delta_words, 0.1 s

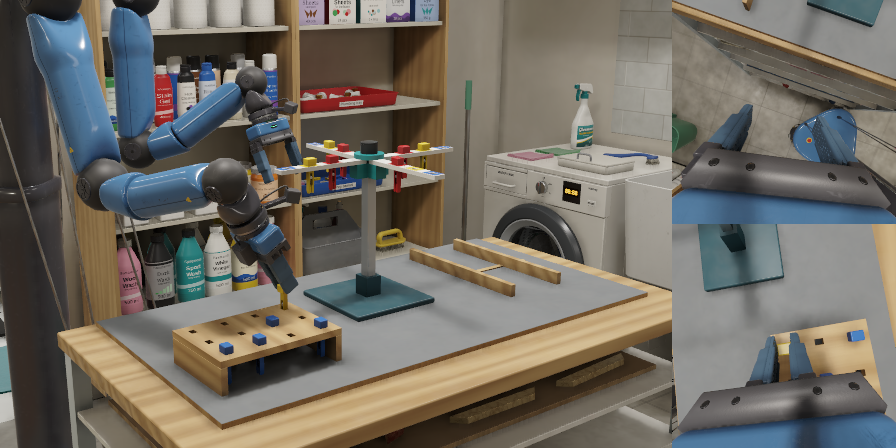R -92 495 1477, 40 87 29, 59 0 -80, 19. L -124 416 2038, 33 92 -21, -71 9 -70, 84. Base. Camera 612, 0 26 97, 100 0 0

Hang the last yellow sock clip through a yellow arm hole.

R up 34 tipaway 0 close 10 L right 0 B500500500
